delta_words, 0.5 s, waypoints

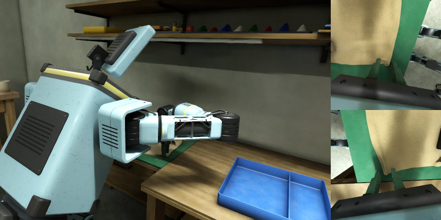R 25 485 963, 2 100 5, 36 -5 93, 31. L -173 485 1064, 3 100 4, -60 5 -80, 30. Base. Camera 513, 1 27 96, 100 -5 0

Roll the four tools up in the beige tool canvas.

R right 1 down 11 away 1 ccw 2 close 3 L right 2 down 12 near 1 cw 2 close 3 B500500500
